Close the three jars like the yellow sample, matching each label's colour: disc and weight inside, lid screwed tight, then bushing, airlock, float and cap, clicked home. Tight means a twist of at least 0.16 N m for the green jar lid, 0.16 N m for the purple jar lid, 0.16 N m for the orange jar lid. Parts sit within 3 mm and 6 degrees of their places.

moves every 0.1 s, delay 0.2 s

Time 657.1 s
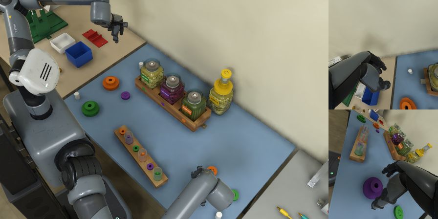C554 R537784371500600500479500598089t517494624i528599625m506599625r487540567e476740294 L451739526501600500486501401033t517478624i526428625m506428625r487460567e357693511

L460499528
L469499522
L479499515
L490500507500500500500
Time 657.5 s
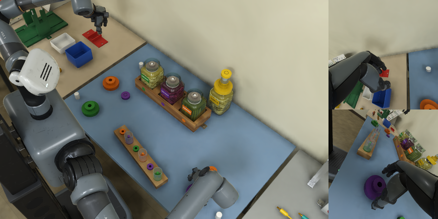C554 R537790373500600500463500593089t517494624i528599625m506599625r487540567e481739296 L430738540500600500486500401033t517478624i526428625m506428625r487460567e337703502

L497500502
hold
hold
R496507500t500502500m500499500
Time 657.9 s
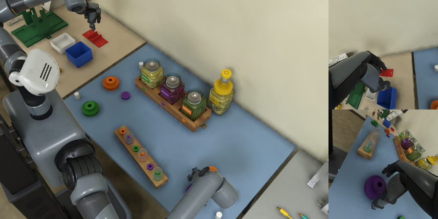C554 R537790373500600500463500593089t517494624i528599625m506599625r487540567e481739296 L426738542500600500485500401033t517478624i526428625m506428625r487460567e335704500

R494514501t500506501i500498500m500497500r500500499
R495515501t500502500m500498500r500501500
R498512501t500504500i500495500m500495500r500501500
R499508500i500496500m500495500r500500501
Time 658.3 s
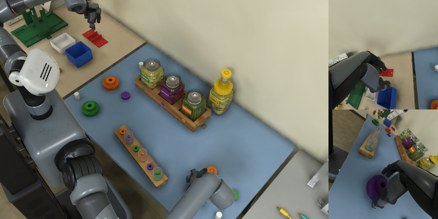C554 R535794373500600500463500593084t517497624i528598625m506597625r487540566e480740296 L426738542500600500486500401033t517478624i526428625m506428625r487460567e335704500

R500504500t500504500i500496500m500495500
Rt500504500i500496500m500495500
Rt500504500i500496500m500495500
Rt500504500i500496500m500495500r500500499
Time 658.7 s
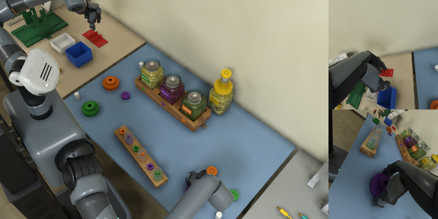C554 R535796373500600500463500593075t517501624i528593625m506593624r487540567e479742296 L426738542500600500486500401033t517478624i526428625m506428625r487460567e335704500

Rt500499500i500496500m500501500
Rt500504500i500499500m500498500
Rt500510500i500497500m500496500r500500497
Rt500516501i500495501m500493500
Rt500514501r500500497
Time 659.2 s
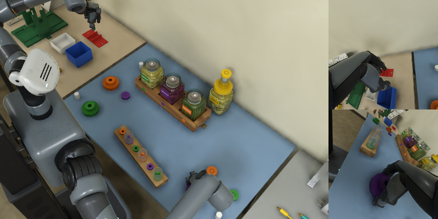C554 R535797373500600500463500593072t517502624i527590625m506591624r487540566e479742296 L426738542500600500486500401033t517478624i526428625m506428625r487460567e335704500

R500500500t501514500i499493500m500492499r500500497
R500498500r500500497
R500490501r500500497
R500481503500501500500
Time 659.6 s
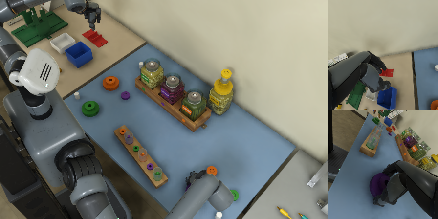C554 R535796373500600500463500593070t517503624i527589625m506590624r487540562e479741296 L426738542500600500486500401033t517478624i526428625m506428625r487460567e335704500

R498475510500502500500r500501497e503491500
R498474517500502500500e507489502
R499483513e506493502 Le501504502
Rr500501498
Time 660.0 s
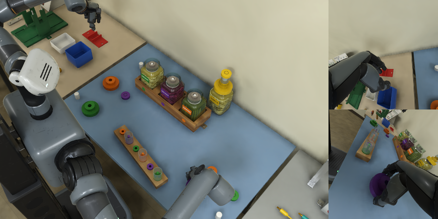C554 R534788376500600500465500594070t517503624i527589625m506590624r487541559e480739296 L426738542500600500486500401033t517478624i526428625m506428625r487460567e335704500

R500499500
hold
R499499501
R499494508500501500500
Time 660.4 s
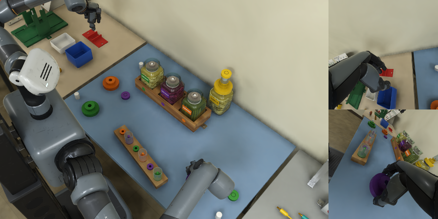C554 R534785378500600500465500594070t517503624i527589625m506590624r487542556e481738297 L426738542500600500486500401033t517478624i526428625m506428625r487460567e335705500

R498486517500502500500
R497477528500503500500
R496471537500503500500
R495469544500503500500e524473515
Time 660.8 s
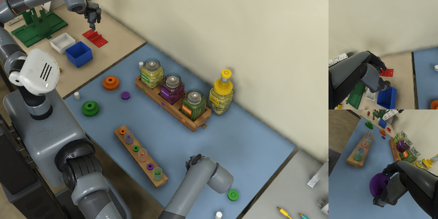C554 R534781383500600500467500595070t517503624i527589625m506590624r487542556e483736297 L426738542500600500486500401033t517478624i526428625m506428625r487460567e335705500

R495468547501503500500e525469519
R495469547501503500500e526487522
R495471548501503500500e529507526
R494473550501502500500e532516534
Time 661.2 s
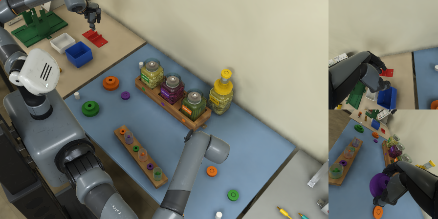C554 R531767402500600499472501596070t517503624i527589625m506590624r487542556e493725304 L426738542500600500486500401033t517478624i526428625m506428625r487460567e335705500

R494475551500502500500
R494478552500503500500
R494480553501503499500
R493482553501503499500
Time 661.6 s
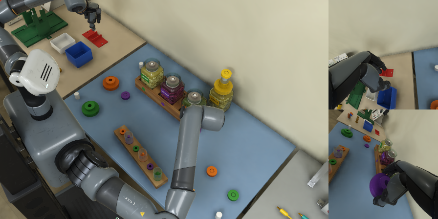C554 R529756424500600499476501597070t517503624i527589625m506590624r487542556e506730318 L426738542500600500486500401033t517478624i526428625m506428625r487460567e335705501

R493485554501503500500
R494490555501503500500
R494494556501503500500
R494497556501503499500
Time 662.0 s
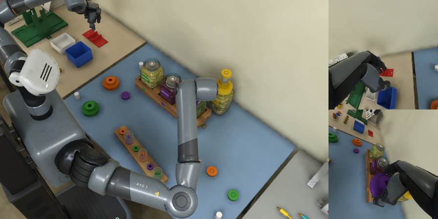C554 R526749447500600499480501598070t517503624i527589625m506590624r487542556e517733340 L426738542500600500486500401033t517478624i526428625m506428625r487460567e335705501

R493501555501503499500
R494506553
R495509550501502500500
R496509539501503500500
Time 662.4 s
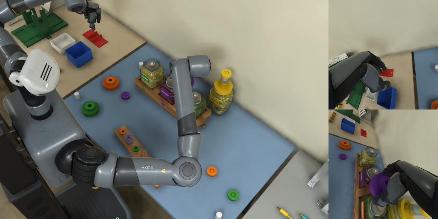C554 R523749474500600499485501599070t517503624i527589625m506590624r487542556e520733369 L426738542500600500486500401033t517478624i526428625m506428625r487460567e335705501

R497508526501503499500
R499505513
R501501503501501500500
hold
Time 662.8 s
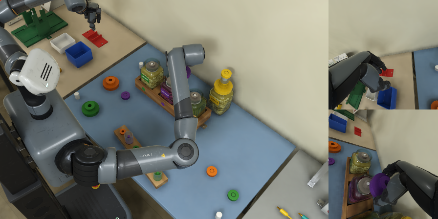C554 R521752487500600499488501599070t517503624i527589625m506590624r487542556e519733379 L426738543500600500486500401033t517478624i526428625m506428625r487460567e335705501

hold
R491501497501500500500
R483502493502500500500 L500500500
R481503492
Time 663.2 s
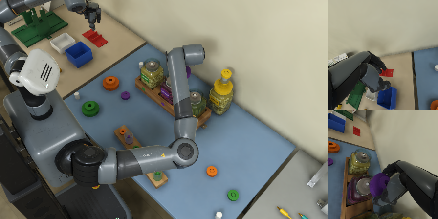C554 R520752487500600500489500599070t517503624i527589625m506590624r487542556e519734379 L426738542500600500486500401033t517478624i526428625m506428625r487460567e335705501

R484505493501500500500e501503491
R489508495t502514500m500493500r500501500e501501492
R495509498e500503495
R498508499
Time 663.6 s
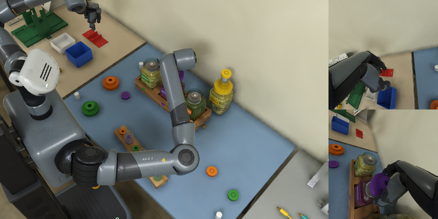C554 R513754484500600502489498599070t517503624i527589625m506590624r486542556e519736375 L426738542500600500486500401033t517478624i526428625m506428625r487460567e335705501

R499507500
R500506500
R500504500
hold
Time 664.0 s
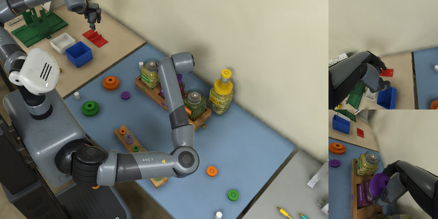C554 R512757484500600502489498599070t518503624i527589625m506590624r486543556e519737374 L426738542500600500486500401033t517478624i526428625m506428625r487460567e335705500

hold
R500501500500521500500
R499501500499542500500
R499501500500550499500
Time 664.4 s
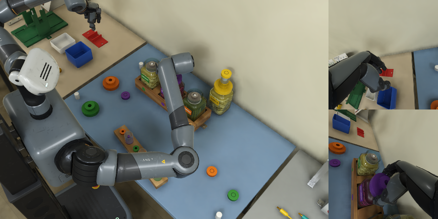C554 R512758484500600502493498600070t518503624i527590625m506590625r486543556e519738374 L426738542500600500486500401033t517478624i526428625m506428625r487460567e335705500

R499502501500551499500
R498502502500551500500
R498501502499551500500
R498501502499551499500e486495544
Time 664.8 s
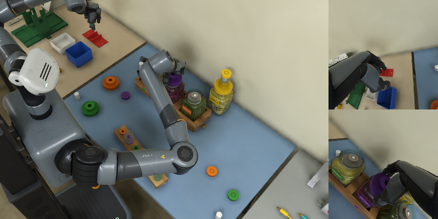C554 R512758484501600502569498572070t517504624i527590625m506590624r486543556e517737381 L426738542500600500486500401033t517478624i526428625m506428625r487460567e335705501

R498502503499551499500e487477541
R498501503499551500500e486462539
R498501504499550500500e482447537 Le500500500
R498501504499550499500e475437536 L499501501
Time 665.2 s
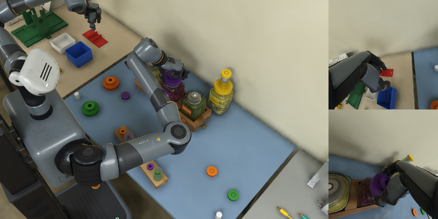C554 R512758484502600500599498514070t516504623i527590625m506590624r486543556e513733394 L426738542500600500485500401033t517478624i526428625m506428625r487460567e335705501

R499500504499551499500e466442535
R500500503500551500500e460457536
R500500503500547500500t502510501i500494501m500493500e457472534
R499500503501529500500t501503500i500498500m500497500e470484522
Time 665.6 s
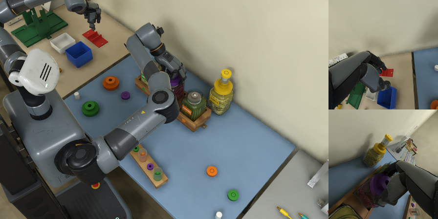C554 R512759485502600498581497442070t516504623i528590624m506591624r486543556e503709409 L426738542500600500486500401033t517478624i526428625m506428625r487460567e335705500

R499500502501510500500t500499500i500500499m500501500 L501500500
Rt500498500i500501500e495495502
Rt500497500m500501500
Rt500497500i500501501m500501500e496494501
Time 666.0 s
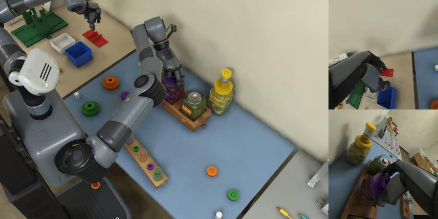C554 R513759485501600498556497417072t516504624i528592624m506593624r486543556e491701418 L426738542500600500486500401033t517478624i526428625m506428625r487460567e335705500

R499499502500495501500t500494500i500503500m500503500r500499502e496490499
R498499502501476500500t500494500i500504500m500504500r500499505e500472487
R499499500501456500500t501496500i500503500m500504500r500499505e509462472 L500500500
R499499497500447500500i500502500r500499505
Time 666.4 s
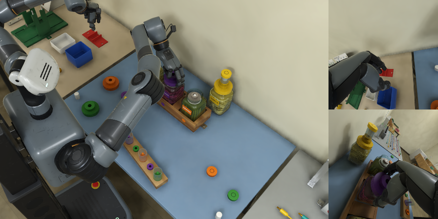C554 R513759486501600498562498422082t516499624i528597624m506598624r487542557e490699418 L426738542500600500486500401033t517478624i526428625m506428625r487460567e335705500

R499500497500445500500i500499500m500500501r500499505
R500500498500445500500m500498500r500499504
R500500498500446500500m500497500r500499503
R500500498500446501500
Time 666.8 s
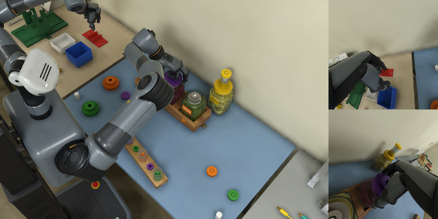C554 R512759485503600499600497500086t517496624i528598624m506600625r487541565e500684399 L426738542500600500486500401033t517478624i526428625m506428625r487460567e335705500

R501500498501446501500e524505451
R502500498501446501500
R503500498500447501500e515510462
R503500499501453501500
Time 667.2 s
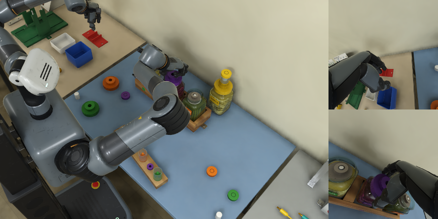C554 R511759484502600500575498566085t517496624i528598624m506598625r487540566e508685383 L426738542500600500486500401033t517478624i526428625m506428625r487460567e335705500

R503500500501461501500
R502500500500465501500
R502500500500465500500
R502500500500464500500e513534500
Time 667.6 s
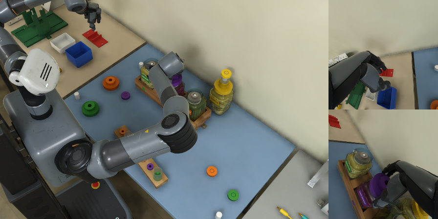C554 R512759484501600502517498598085t517496624i528598624m506598625r487540566e513689371 L426738542500600500486500401033t517478624i526428625m506428625r487460567e335705500

R501500499500462500500e516549506
R502500499500457501500e512554518
R502500499500451501500t500502500i500497500m500499500
R501501500500447501500t500505500i499494500m500495500
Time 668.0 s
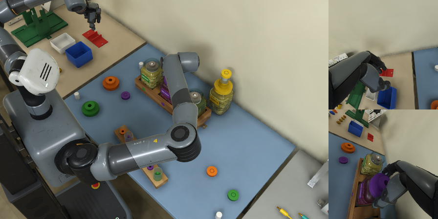C554 R513759484500600502462498593085t517496624i528598624m506598625r487540566e518703372 L426738542500600500486500401033t517478624i526428625m506428625r487460567e335705500

R500500502500446500500i499494500
R499501501500463500500t500505500i500499500m500495500
R500501500500487500500t500505500m500495500
R501499498499516499500t500505500m500495500e506493481
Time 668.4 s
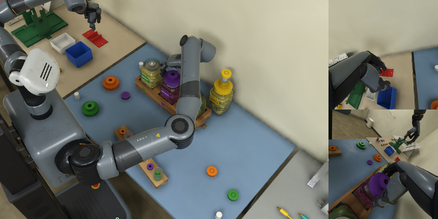C554 R513759484498600502409497542076t517501624i528593624m506593625r487540566e516717390 L426738543500600500486500401033t517478624i526428625m506428625r487460567e335705500

R500499498499541499500t500499500m500495500
R499500498499551499500t501503501i500496501m500498500
R499500498499551499500t501508501i499494501m500496500r500500498e506473457
R499500499500547499500t501514500i499492500m500493499r500500497
